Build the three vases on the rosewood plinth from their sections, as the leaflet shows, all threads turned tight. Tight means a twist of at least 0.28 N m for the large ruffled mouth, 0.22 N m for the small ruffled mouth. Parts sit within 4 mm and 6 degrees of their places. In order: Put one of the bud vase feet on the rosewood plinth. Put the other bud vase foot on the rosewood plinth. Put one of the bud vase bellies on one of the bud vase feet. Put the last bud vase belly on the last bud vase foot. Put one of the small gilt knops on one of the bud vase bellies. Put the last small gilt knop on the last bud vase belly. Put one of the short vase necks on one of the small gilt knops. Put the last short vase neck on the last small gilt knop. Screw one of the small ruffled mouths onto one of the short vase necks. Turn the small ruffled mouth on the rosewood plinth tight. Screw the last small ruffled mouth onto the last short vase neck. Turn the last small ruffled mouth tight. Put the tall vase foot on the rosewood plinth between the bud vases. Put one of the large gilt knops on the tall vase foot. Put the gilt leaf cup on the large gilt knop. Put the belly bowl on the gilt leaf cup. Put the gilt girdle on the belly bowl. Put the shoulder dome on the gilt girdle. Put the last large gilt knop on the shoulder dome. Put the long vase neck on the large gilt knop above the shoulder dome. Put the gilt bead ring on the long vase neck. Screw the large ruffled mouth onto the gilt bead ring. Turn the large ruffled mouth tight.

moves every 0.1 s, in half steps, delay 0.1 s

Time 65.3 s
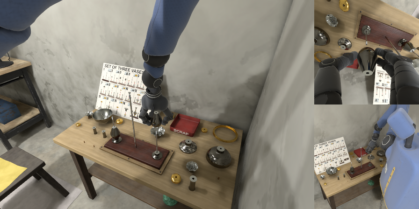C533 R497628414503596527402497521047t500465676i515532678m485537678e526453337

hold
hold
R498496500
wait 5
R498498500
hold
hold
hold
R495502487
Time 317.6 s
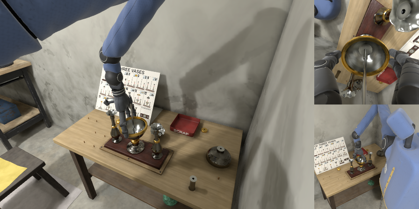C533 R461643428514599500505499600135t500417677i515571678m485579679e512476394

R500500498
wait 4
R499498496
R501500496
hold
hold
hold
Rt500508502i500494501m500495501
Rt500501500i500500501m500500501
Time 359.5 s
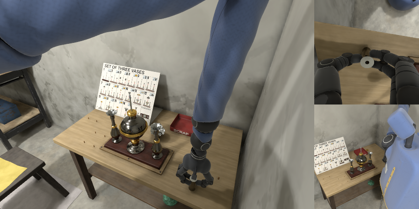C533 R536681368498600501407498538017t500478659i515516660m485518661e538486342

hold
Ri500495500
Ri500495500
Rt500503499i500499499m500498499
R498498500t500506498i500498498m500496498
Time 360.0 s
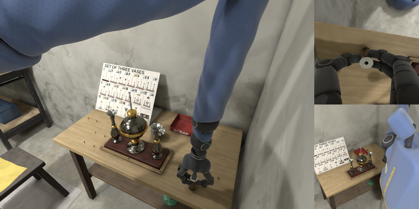C533 R536681368498600501407498538015t500476659i515510661m485518661e538486342

Rt500508497i500497497m500495497
hold
Rt500504499i500497498m500496499
hold
hold
R498486500m500496498
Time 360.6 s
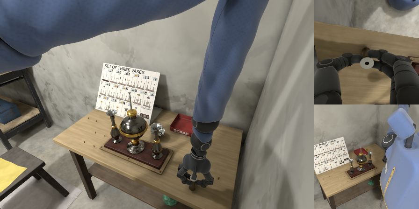C533 R536681368498600501407498538013t500478658i515511660m485517660e538487342

R498474500
R496460501
R496446499
R498426500e490448469
R496410501e484434462
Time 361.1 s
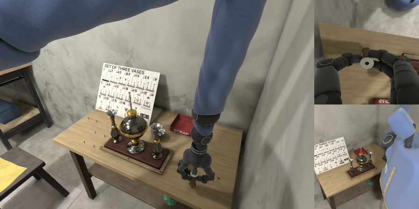C533 R536672368498600501407498538013t500478658i515511660m485517660e537480339

R487398509t500505498i500496498e478426464
R477394519m500495498
R462400534t500506497i500495497m500495497
R450410545
R440418555500500502500
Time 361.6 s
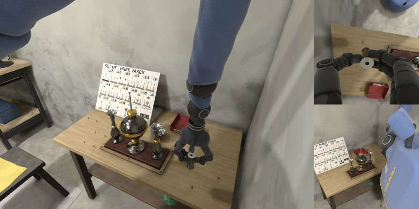C533 R531646373499600502407498538013t500479658i515511660m485517660e530459329

R434424558e480462502
R432428559
R431432561502500502500
R431434561
R427434564
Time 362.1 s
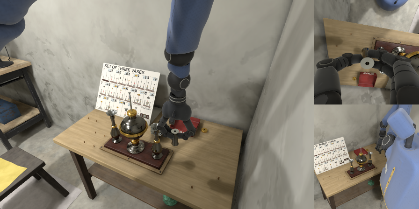C533 R514626389498600503407497538013t500479658i515511660m485517660e523446329

R427434564
R429434564e488486521
R429434562
R429434562
R431434563
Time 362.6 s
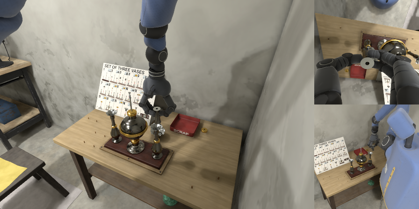C533 R498611404498600503407497538013t500479658i515511660m485517660e518439334

R431434561502500502500
R431436561
R432436559
R436440556
R443446550
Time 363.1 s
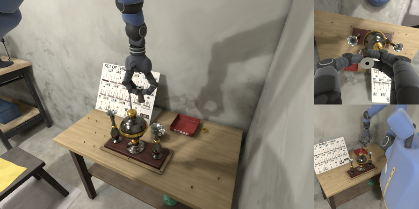C533 R478592422498600504407497538013t500479658i515511660m485517660e513434340

R453458540
R463466530
R475476519
R486484509
R495490503t500504499i500496498m500495498
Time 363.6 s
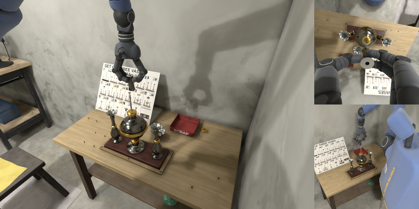C533 R469584431498600503407497538012t500479658i515511660m485517660e510433347

R498494498t500503499i500497498m500496498
hold
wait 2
R498496498
R497498496
R495502487
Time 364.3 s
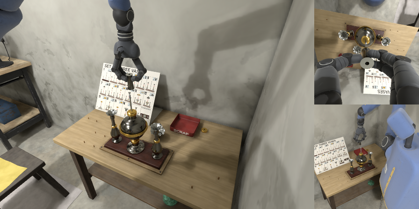C533 R468583431498600504407496538013t500478658i515511660m485517660e510432347

R491508475
R491512475500500502500
R492512481
R496510491
R497510496
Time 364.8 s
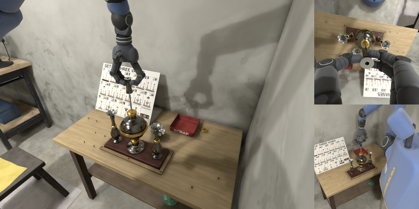C533 R466586427497600504408495538013t500478658i515511660m485517660e511433346

R498510498
R498508498
R498506498
R499504496
R499502496
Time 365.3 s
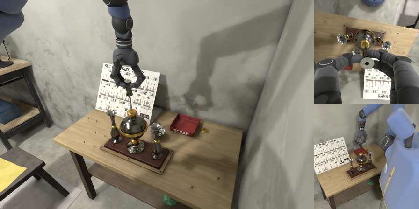C533 R466589427497600504408496538013t500478658i515511660m485517660e512435347

hold
R498498498
hold
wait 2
R500516498
R500536498
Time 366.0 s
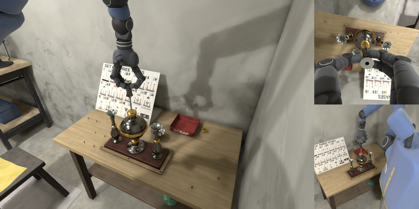C533 R466590427497600504407496538013t500478658i515511660m485517660e512436348

R500560498
R500570498
R498568498
R498556498t500505498i500496498m500495498
R500538498
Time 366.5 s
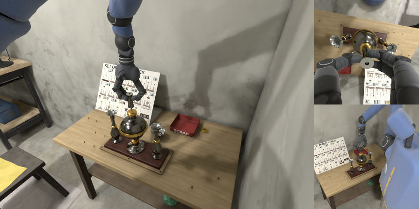C533 R466607427496600503407495538013t500478658i515511660m485517660e516445357

R498522498m500494498
R498510498m500495498
Rt500504499
R500498498i500497498m500496498
hold
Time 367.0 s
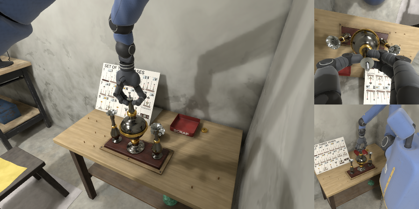C533 R466611427497600504407495538013t500478658i515511660m485517660e517449361

hold
Rt500502499i500498499m500498499
Rt500500499i500499500m500499500
Rt500498500i500502500m500501500
Rt500497500i500503500m500503500
Rt500496500i500505500m500504500
Rt500493501i500513500m500508500
Rt500492501i500517500m500510500
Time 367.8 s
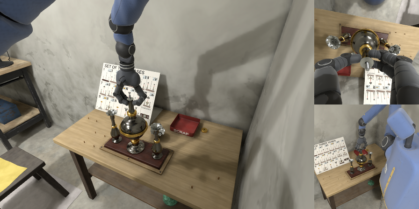C533 R466611427497600504407495538019t500475658i515514660m485520660e517449361

Rt500496501i500513500
Rt500499500
hold
hold
hold
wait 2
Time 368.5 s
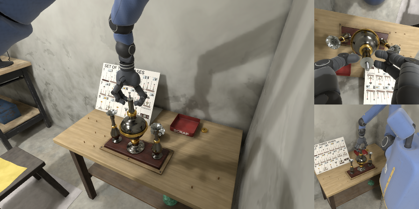C533 R466612427497600504407496538038t500469659i515530660m485530660e517449361

hold
hold
R499498496
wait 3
R499476496t500498500i500502500m500502500
R500454498
R502432500500498500500
R509420504498494500500
